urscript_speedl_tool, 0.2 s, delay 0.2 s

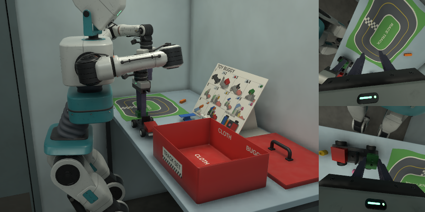R -90 527 1543, 0 100 0, -38 0 92, 41. L -70 410 1760, 0 100 0, 46 0 89, 54. Base. Camera 1375, 0 30 95, 100 1 0

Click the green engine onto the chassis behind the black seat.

speedl(in_tool([-0.004, -0.002, 0.026, 0.00, 0.00, 0.00]), a=5) # right
rq_move(193) # right
speedl(in_tool([0.000, 0.000, 0.000, 0.00, 0.00, 0.00]), a=5) # left
rq_move(147) # left
set_base([0.000, 0.000, 0.00])
